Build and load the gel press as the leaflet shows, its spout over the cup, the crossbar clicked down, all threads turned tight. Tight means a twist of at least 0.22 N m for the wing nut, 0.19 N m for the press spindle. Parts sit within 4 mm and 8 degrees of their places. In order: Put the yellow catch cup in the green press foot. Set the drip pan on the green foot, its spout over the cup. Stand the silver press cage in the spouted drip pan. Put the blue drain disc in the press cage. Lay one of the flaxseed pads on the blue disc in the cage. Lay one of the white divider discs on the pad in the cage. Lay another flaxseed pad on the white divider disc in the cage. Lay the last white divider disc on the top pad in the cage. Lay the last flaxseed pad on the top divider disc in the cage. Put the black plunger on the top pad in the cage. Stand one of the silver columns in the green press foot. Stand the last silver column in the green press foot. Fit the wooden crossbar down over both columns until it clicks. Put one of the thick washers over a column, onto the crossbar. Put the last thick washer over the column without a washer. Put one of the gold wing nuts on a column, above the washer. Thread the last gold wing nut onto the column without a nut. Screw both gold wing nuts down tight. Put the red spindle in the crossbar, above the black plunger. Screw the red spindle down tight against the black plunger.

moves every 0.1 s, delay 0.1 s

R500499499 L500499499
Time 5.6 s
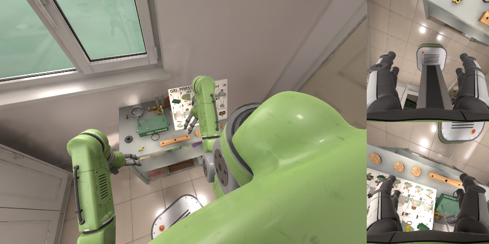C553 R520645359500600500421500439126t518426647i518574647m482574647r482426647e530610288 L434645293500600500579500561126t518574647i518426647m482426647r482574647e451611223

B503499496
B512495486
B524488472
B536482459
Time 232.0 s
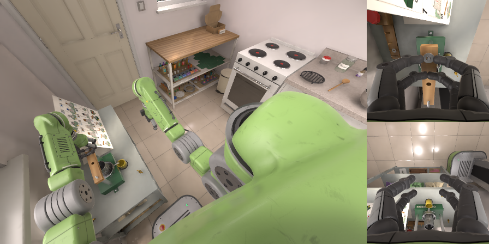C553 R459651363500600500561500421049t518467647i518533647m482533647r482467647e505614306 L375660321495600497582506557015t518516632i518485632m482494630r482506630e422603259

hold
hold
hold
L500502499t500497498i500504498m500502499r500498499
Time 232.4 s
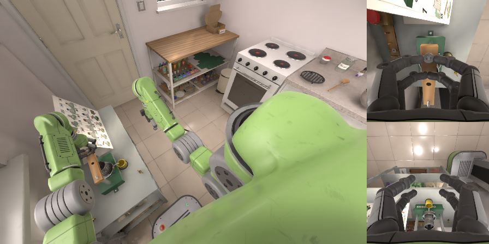C553 R459651363500600500561500421049t518467647i518533647m482533647r482467647e505614306 L375660320495600497582506557015t518517632i518485631m482494630r482506630e422603259

L500504499t500499500i500501500m500501500r500499500
L501505498t500501500i500499500m500499500r500501500
L501504498t500502500i500498500m500498500r500502500
Lt500503500i500497500m500497500r500502500
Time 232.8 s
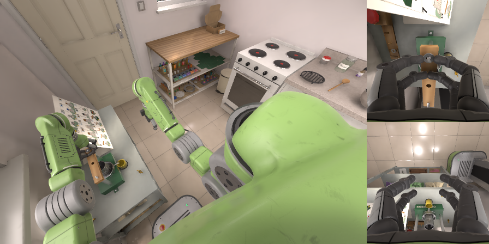C553 R459651363500600500561500421049t518467647i518533647m482533647r482467647e505614306 L375662320496600497582506557016t518517632i518485632m482493631r482507631e422604259

Lt500505500i500494500m500490500r500510500
Lt500508500i500492499m500487500r500514500
Lt500505499i500495499
Lt500504499i500498499m500493500
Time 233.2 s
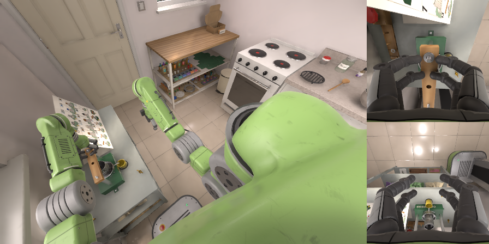C553 R459651363500600500561500421049t518467647i518533647m482533647r482467647e505614306 L375662320496600497582506558029t518523632i518478631m482483630r482517630e422604259

L501498499t500500499
L501494499t500498500
L501489499t500497500
L500484499
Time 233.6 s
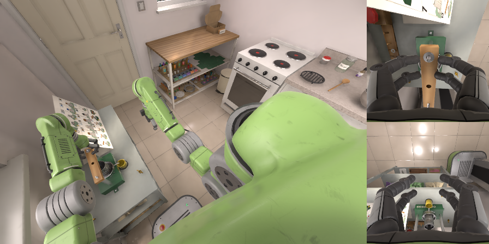C553 R459651363500600500561500421049t518467647i518533647m482533647r482467647e505614306 L375660320495600497582506558030t518523631i518478630m482478631r482522630e422604259

L501482499
L501484499
L501489499
hold
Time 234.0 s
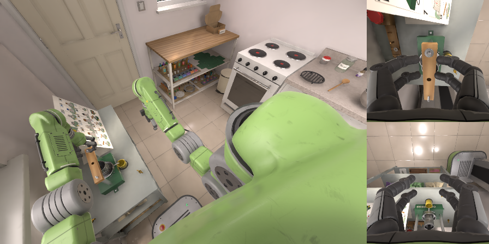C553 R459651363500600500561500421049t518467647i518533647m482533647r482467647e505614306 L375655320495600497582506557029t518522631i518478630m482478631r482522630e422601259

L500497499
hold
hold
Lt500500501i500500501m500499501r500501501
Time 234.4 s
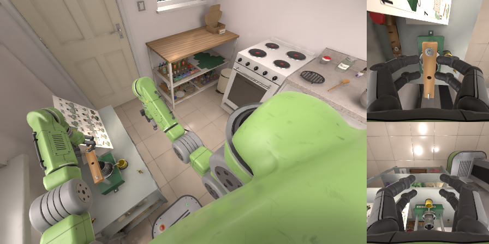C553 R459651363500600500561500421049t518467647i518533647m482533647r482467647e505614306 L375654320496600497582506558029t518523631i518477631m482477631r482522631e422600259

Lt500508508i500492508m500492508r500509508
Lt500523515i500475516m500474516r500526516
Lt500540515i500461515m500461515r500539515
Lt500541508i500459508m500458508r500542508
Li500472501m500472501r500528501
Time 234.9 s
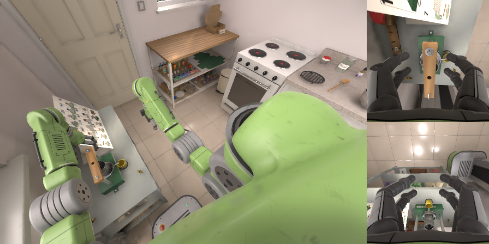C553 R459651363500600500561500421049t518467647i518533647m482533647r482467647e505614306 L375654320496600497582506558105t518561648i518440648m482440648r482560648e422600259

Lt500513498r500514498
Li500496499r500504499
hold
L499499498500498500500t500494500i500503500m500503500r500496500
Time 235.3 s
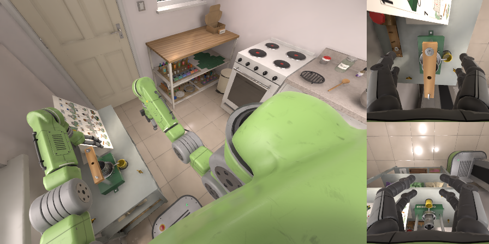C553 R459651363500600500561500421049t518467647i518533647m482533647r482467647e505614306 L375654320496600497582506558126t518573647i518427647m482426647r482574647e422600259

L492497493500494500500t500487500i500509500m500509500r500490500
L482494486500488500500t500488500i500511500m500511500r500488500
L470494476500482500500t500491499i500510499m500510499r500489499
L464499469501478500500t500495499i500510499m500510499r500489499
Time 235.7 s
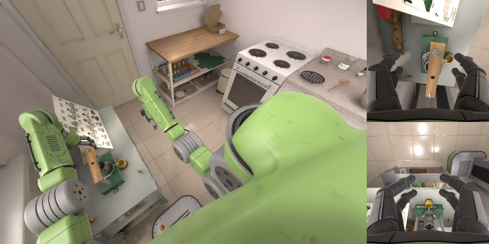C553 R459651363500600500561500421049t518467647i518533647m482533647r482467647e505614306 L366652314496600496569505572103t518559646i518440647m482439647r482559647e418600257

L466511467501476499500t500496500i500511500m500510500r500489500
L473525469502475499500t500496500i500512500m500511500r500488500
L484540473502474499500t500494500i500512500m500512500r500487500
L492551476502473500500t500492500i500512500m500511500r500488500
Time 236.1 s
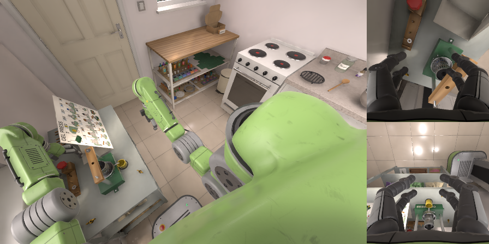C553 R459651363500600500561500421049t518467647i518533647m482533647r482467647e505614306 L357665302500600498538502592083t518553646i518453647m482453647r482545646e414606252

L494559478502472500500t500492500i500512500m500512500r500488500
L493562478502471500500t500492500i500512500m500512500r500488500
L489559477502470500500t500492500i500512500m500512500r500488500
L486551478501472501500t500491500i500512500m500512500r500488500
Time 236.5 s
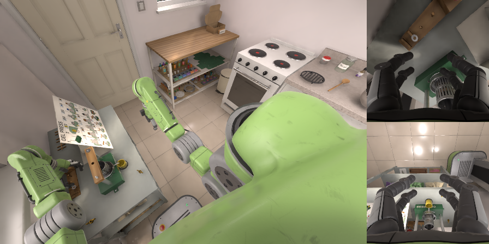C553 R459651363500600500561500421049t518467647i518533647m482533647r482467647e505614306 L352689293501600500498500600059t518542646i518467647m482466647r482531647e413618246

L484535480501478501500t500489500i500511500m500512500r500490500
L486521483500486501500t500488500i500505500m500506500r500495500
L492508491t500488500i500504500m500505500r500497500
L499501497500498501500i500501500m500501500r500499500
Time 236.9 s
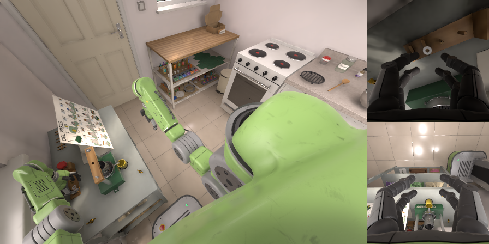C553 R459651363500600500561500421049t518467647i518533647m482533647r482467647e505614306 L348698288500600500481500598037t518528646i518475647m482475647r482524646e410620244

Lt500498499i500508498m500508498r500493498
Lt500498500i500501500m500501500r500499500
Li500502500m500502500r500499500
Lt500495500i500504499m500505499r500496499
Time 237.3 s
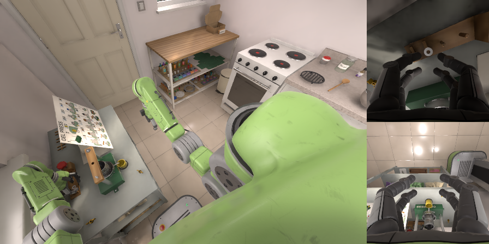C553 R459651363500600500561500421049t518467647i518533647m482533647r482467647e505614306 L348697288500600500480500598031t518526646i518478646m482478646r482521646e410620244

L500499500t500499500i500499500m500499500r500502500
Lt500499501r500502501
L501499500
hold
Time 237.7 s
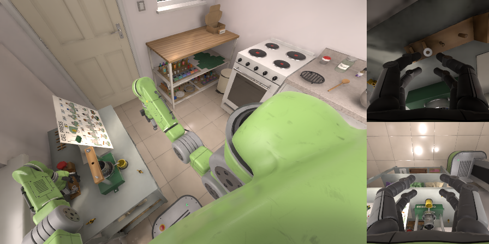C553 R459651363500600500561500421049t518467647i518533647m482533647r482467647e505614306 L348697288500600500480500598030t518524647i518478646m482478646r482523647e410620244

hold
L502505499
L502512499
L502515499
L501512500
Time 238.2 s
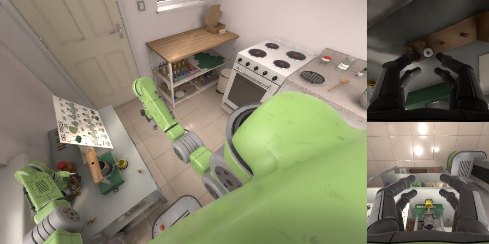C553 R459651363500600500561500421049t518467647i518533647m482533647r482467647e505614306 L348701288500600500480500598030t518523647i518478646m482478646r482523647e409620244

L501507500
hold
hold
hold
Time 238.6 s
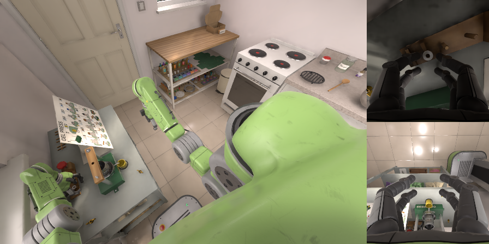C553 R459651363500600500561500421049t518467647i518533647m482533647r482467647e505614306 L348704288500600500480500598030t518523647i518478646m482478646r482523647e409621245

L501498499t500494500i500504501m500505501r500495500
Li500510501m500510501
L500499499t500494499i500506500m500505500r500494500
L501501499t500494500i500506500m500506500r500494500
L501502499t500499499i500501499m500503499r500494499
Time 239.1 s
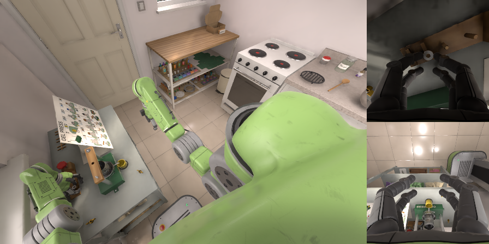C553 R459651363500600500561500421049t518467647i518533647m482533647r482467647e505614306 L348704288500600500480500598018t518518647i518484647m482484647r482518647e409620245

Lt500497499i500507498m500506498r500496498
Lt500494497i500511496m500509496r500494497
L501499499
Lt500493498
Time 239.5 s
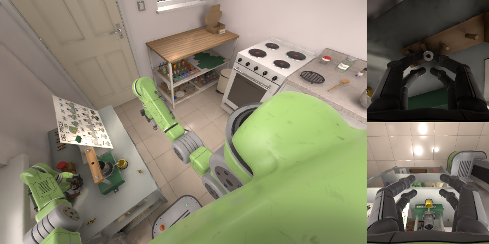C553 R459651363500600500561500421049t518467647i518533647m482533647r482467647e505614306 L348704288500600500480500598016t518517647i518485647m482492644r482511645e409621245

hold
Lm500501500
hold
L501498500
L501495500
L502491499
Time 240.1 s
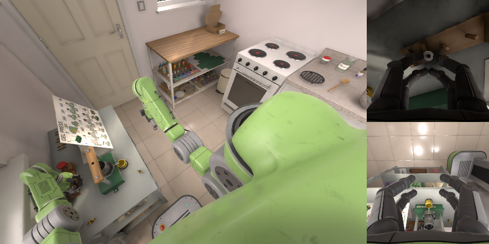C553 R459651363500600500561500421049t518467647i518533647m482533647r482467647e505614306 L348704288500600500480500598016t518517647i518485647m482494644r482509644e409620245

L505487499
L509482500500501500500
L520474502500502500500
L532465504500503500500
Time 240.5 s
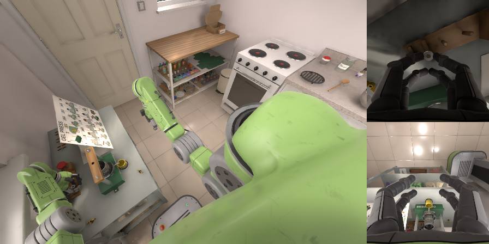C553 R459651363500600500561500421049t518467647i518533647m482533647r482467647e505614306 L352697288500600500481500598016t518517647i518485647m482494644r482509644e414622243

L538459505500503500500
L539455504
L537453500499501499500
L535453496499501499500
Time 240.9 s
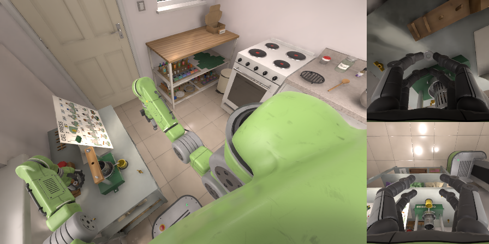C553 R459651363500600500561500421049t518467647i518533647m482533647r482467647e505614306 L365681290499600501484499599016t518517647i518485647m482494644r482509644e425623238

L534453496500500499500
L535453496500499499500
L536456498499498499500
L538462500
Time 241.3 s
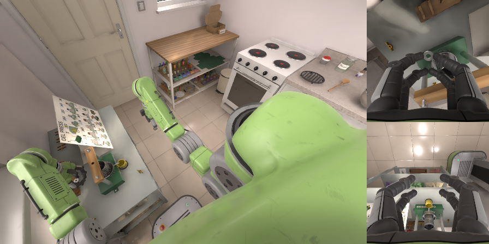C553 R459651363500600500561500421049t518467647i518533647m482533647r482467647e505614307 L380660289499600501483499599016t518517647i518485647m482494644r482509644e433618234

L544473503
Re499501501 L549483505e521488490
L544496505499499499500
L534505504500498499500
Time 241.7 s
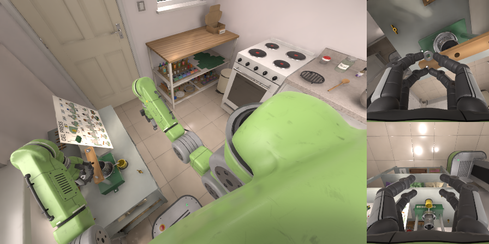C553 R458652363500600500561500421049t518467647i518533647m482533647r482467647e505615307 L398653290499600500483500598016t518517647i518485647m482494644r482509644e441615230

L519508501500498499500
L507503500
hold
L501500499500500499500
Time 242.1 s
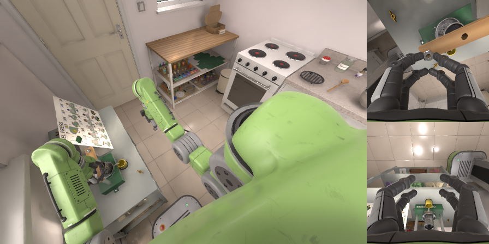C553 R458652363500600500561500421049t518467647i518533647m482533647r482467647e505615307 L403655291499600500481500598016t518517647i518485647m482494644r482509644e443616229

L501500499
L501502500
L501504501
L501505500
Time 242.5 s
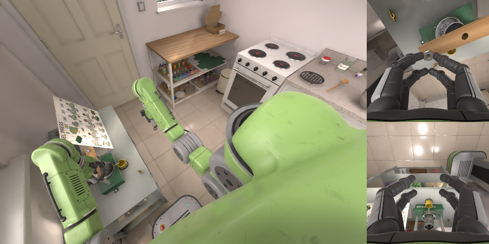C553 R458652363500600500561500421049t518467647i518533647m482533647r482467647e505615307 L403656291500600500481500598016t518517647i518485647m482494644r482509644e443617230

L501505499
L500505499
L500504499
hold
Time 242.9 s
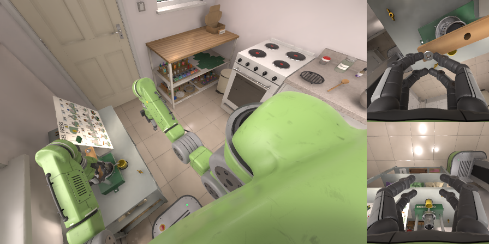C553 R458652363500600500561500421049t518467647i518533647m482533647r482467647e505615307 L403658291500600500481500598016t518517647i518485647m482494644r482509644e443618229

L501500499
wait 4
L501500499
L501500498
hold
hold
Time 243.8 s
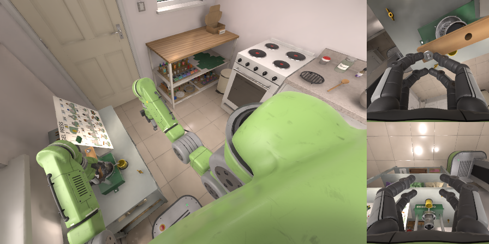C553 R458652363500600500561500421049t518467647i518533647m482533647r482467647e505615307 L403659291500600500481500598016t518517647i518485647m482494644r482509644e444619229

hold
L500501499t500496499i500505499
L500502499t500501500i500501500
Li500499500m500499500r500501500
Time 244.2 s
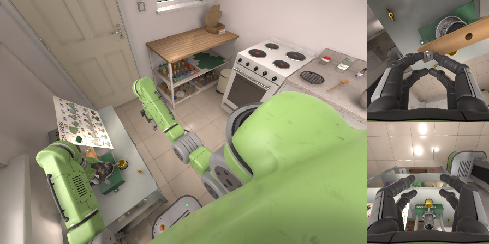C553 R458652363500600500561500421049t518467647i518533647m482533647r482467647e505615307 L403659291500600500481500598017t518517647i518484647m482494644r482509644e443619229

L501501500t500502500i500498500m500498500r500502500
Lt500502499m500497500r500503500
Lt500503500i500497500m500496500r500504500
Lt500506500i500493500m500488502r500509502
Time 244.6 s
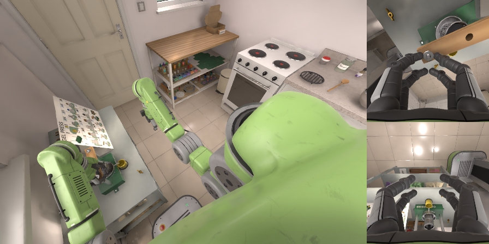C553 R458652363500600500561500421049t518467647i518533647m482533647r482467647e505615307 L403660291500600500481500598020t518520647i518483647m482492644r482511644e443619229

Lt500503500i500491500m500487502r500509502
Lt500503500i500491500m500489502r500508502
Lt500501500i500496500m500496502r500502501
L500494498500499500500t500499500i500502500m500501501r500499500
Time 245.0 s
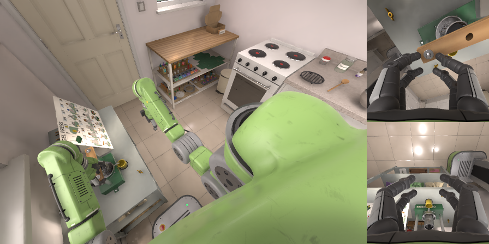C553 R458652363500600500561500421049t518467647i518533647m482533647r482467647e505615307 L403660291500600500481500598031t518523646i518475646m482479646r482521646e443619229

L499484498500498500500t500495498i500509498m500507498r500493498
L495476498500492500500t500494499i500510498m500508498r500492498
L491475498500484500500t500495499i500508498m500507498r500493498
L485483496500474500500t500502501i500498501m500497501r500502501
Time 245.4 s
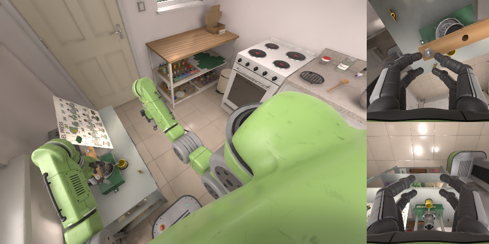C553 R458652363500600500561500421049t518467647i518533647m482533647r482467647e505615307 L402653291500600500473500596018t518518645i518484645m482486645r482514645e442614230

Re499501501 L480495495500465500500t500503501i500496502m500493502r500506502e490495505
L476503493500458500500e490500504
L475506491500455500500t500501501i500498501r500504501e490501503
L475509489500454500500e490502501
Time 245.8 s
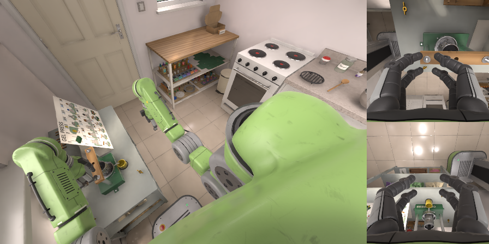C553 R458651363500600500561500421049t518467647i518533647m482533647r482467647e505615307 L393651289500600500429500571023t518520646i518481646m482481646r482519646e438613232

L476513487500454500500e491503500
L477518485500454501500e492509498
L478523483500454501500
L481526481500454501500
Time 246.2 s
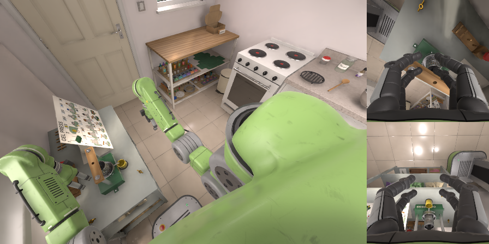C553 R459650363500600500561500421049t518467647i518533647m482533647r482467647e505614307 L383657284500600500401500513024t518520647i518481646m482480646r482520646e435616231

L484527479500454500500
L488528476500453500500
L491528474500454501500
L496528472500454501500
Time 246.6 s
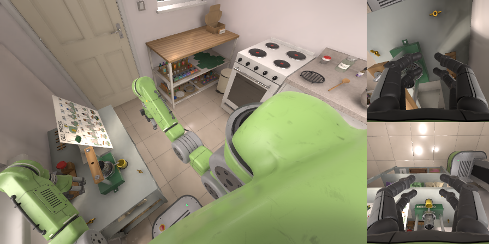C553 R459650363500600500561500421049t518467647i518533647m482533647r482467647e505614307 L376670273500600500418500443024t518520647i518481646m482480646r482520646e435626227

L500528471500453500500
L503528472500453500500
L506528473500454500500
L508528473499454500500
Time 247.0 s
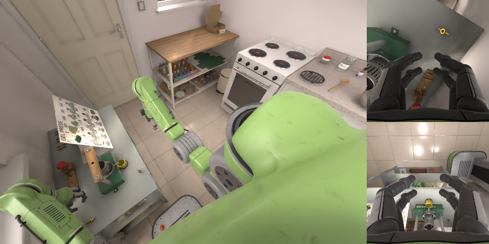C553 R458650363500600500561500421049t518467647i518533647m482533647r482467647e505614307 L376680264500600501463501407024t518520647i518481646m482480646r482520646e441634221

L510528473499454500500
L511527475500455500500
L512525477500457501500
L511521480500464501500
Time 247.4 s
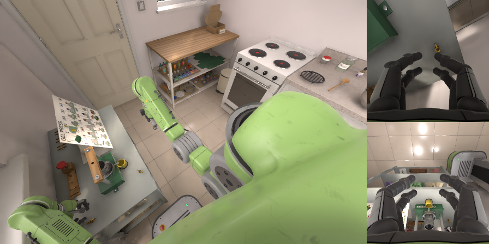C553 R458650363500600500561500421049t518467647i518533647m482533647r482467647e505614307 L380691253500600500526500403024t518520647i518481646m482480646r482520646e448639216

L509516485500473500500
L505509491500484500500
L502503497500493500500
hold
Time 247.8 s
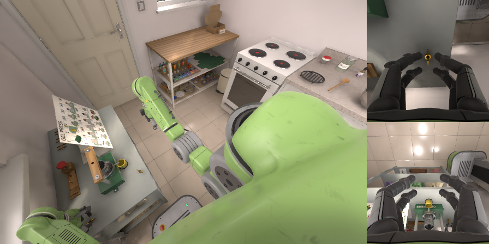C553 R458650363500600500561500421049t518467647i518533647m482533647r482467647e504614307 L383697248500600500557500418024t518520647i518481646m482480646r482520646e452641214

hold
L501500499
L501503499500500500500
L501507500500499500500
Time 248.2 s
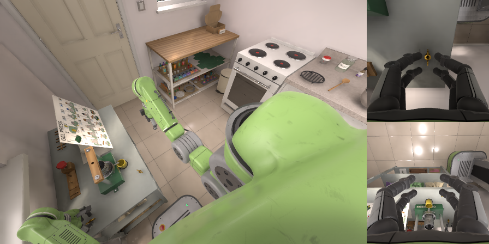C553 R458650363500600500561500421049t518467647i518533647m482533647r482467647e505614307 L383697248500600500557500418024t518520647i518481646m482480646r482520646e452641214

L500511500
L500514500
L501512499
L501509499
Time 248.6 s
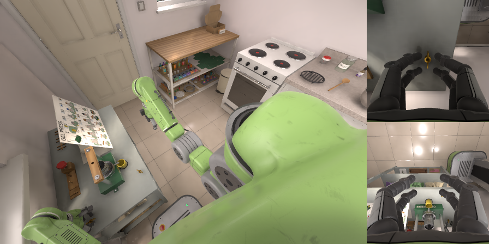C553 R458650363500600500561500421049t518467647i518533647m482533647r482467647e504614307 L383703248500600500558500418024t518520647i518481646m482480646r482520646e452642214

hold
L501501500
hold
hold
L500500499t500497500i500502500m500502500r500498500
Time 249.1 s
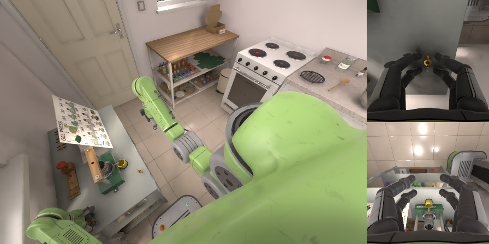C553 R458650363500600500561500421049t518467647i518533647m482533647r482467647e504614307 L383704248500600500558500418024t518520647i518481646m482480646r482520646e452642214

L500501499t500494500i500504500m500505500r500496500
Li500505500r500496500
L501501500t500494500i500505500m500505500r500496500
Lt500495500i500505500m500505500r500496500
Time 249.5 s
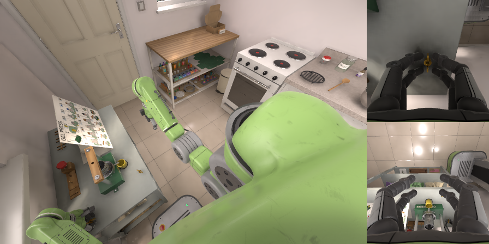C553 R458650363500600500561500421049t518467647i518533647m482533647r482467647e505614307 L383705248500600500558500418013t518514647i518485646m482485646r482516646e452642214

Lt500495500i500505500m500505500r500496500
Lt500495500i500505500m500505500r500496500
Lt500495500i500505500m500505500r500495500
Lt500495500i500505500m500505500
